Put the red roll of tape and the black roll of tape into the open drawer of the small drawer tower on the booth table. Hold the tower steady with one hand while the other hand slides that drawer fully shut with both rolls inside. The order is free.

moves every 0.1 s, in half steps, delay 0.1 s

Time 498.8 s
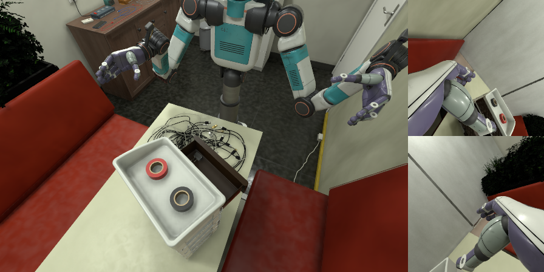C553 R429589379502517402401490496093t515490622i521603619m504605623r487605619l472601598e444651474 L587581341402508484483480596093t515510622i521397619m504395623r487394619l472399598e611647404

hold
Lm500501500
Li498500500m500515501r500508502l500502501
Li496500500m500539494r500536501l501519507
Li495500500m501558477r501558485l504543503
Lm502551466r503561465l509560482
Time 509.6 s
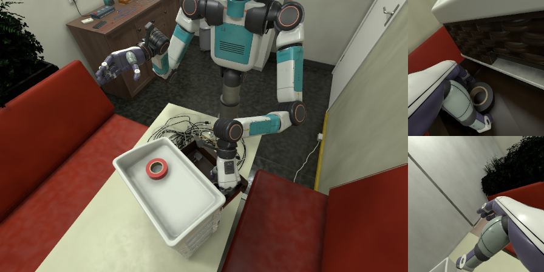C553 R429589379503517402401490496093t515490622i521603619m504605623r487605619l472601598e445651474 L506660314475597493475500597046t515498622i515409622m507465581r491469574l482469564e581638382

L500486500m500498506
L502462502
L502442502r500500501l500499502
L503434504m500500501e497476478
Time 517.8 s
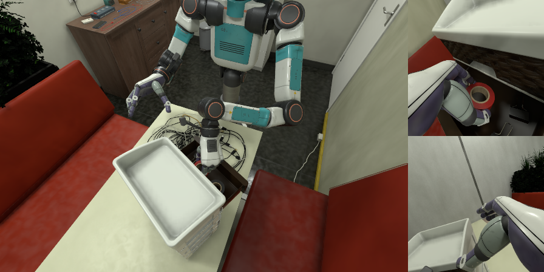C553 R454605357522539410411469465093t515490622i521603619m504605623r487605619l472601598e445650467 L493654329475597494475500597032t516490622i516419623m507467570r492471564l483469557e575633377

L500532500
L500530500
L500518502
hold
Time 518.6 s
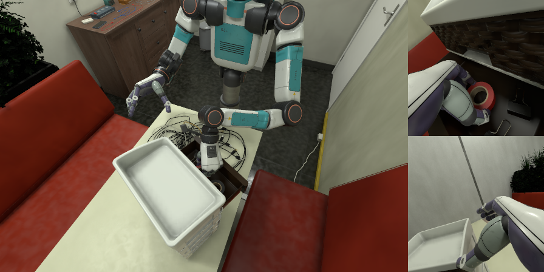C553 R454605357522539410411469465093t515490622i521603619m504605623r487605619l472601598e445650467 L493660329475597494475500597029t516488622i515422623m507467570r492471564l483469557e576635379

Lt500502500i500497500r499500500l500500501
Lt500502500r500500499l500500501
Lt500501500i500499500r500500499
Lt500502500i500499500
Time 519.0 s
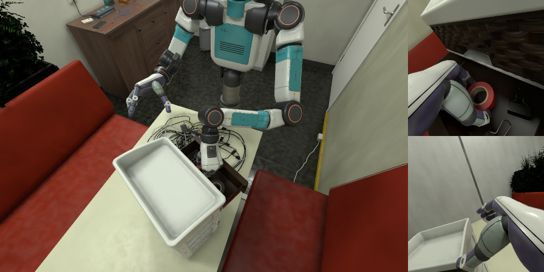C553 R454605357522539410411469465093t515490622i521603619m504605623r487605619l472601598e445650467 L493660329475597494475500597033t516491622i515418623m507467570r492471565l483469557e576635379

Lt500505500i500495500m500500501r500500501
Lt500508500i500491499m500499508r500500504l500500502
Lt499506500m500498509r499498509l499500509
Lt499502500m500498509l499500507
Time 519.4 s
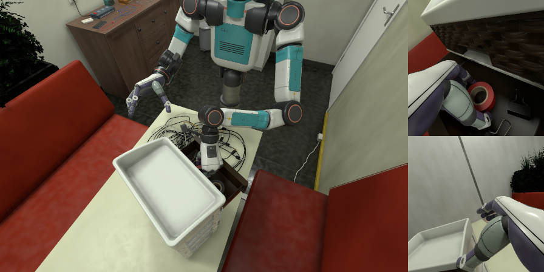C553 R454605357522539410411469465093t515490622i521603619m504605623r487605619l472601598e445650467 L493660329475597494475500597045t516498622i515410622m507467576r492471569l483469560e576635379

Lm500498508r499498508l499499507
Lm500498507l500498507
L502486502m500498506r500499503
L502462502
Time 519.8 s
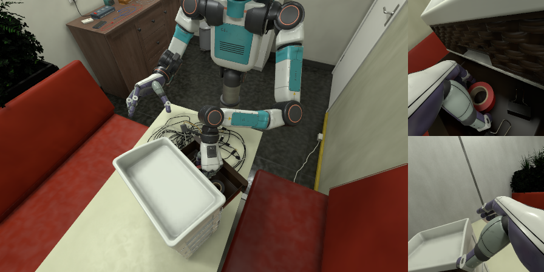C553 R454605357522539410411469465093t515490622i521603619m504605623r487605619l472601598e445650467 L493659329475597494475500597046t515497622i515408622m507464585r491469577l482468569e576635378

L502442502
L502432502
R506492497503498504500 L507426507e495474480
R513480490505492509500 L519420518500498502500e503474479
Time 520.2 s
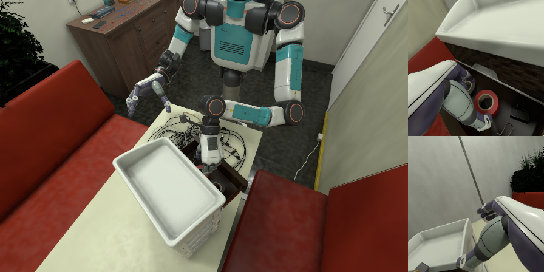C553 R455605357522540411412468465093t515490622i521603619m504605623r487605619l472601598e444649466 L494645330475597493475500597047t515497622i515408622m507463587r492468578l482468570e574631375

R522468481510484513500 L538432529497498510500e531492494
R531462473515480518500 L561462544493496521500e569520516
R538464466515478522500 L576488554490494530500e598536539
R541478464515476522500 L579502556491494534500l500500501e611538555
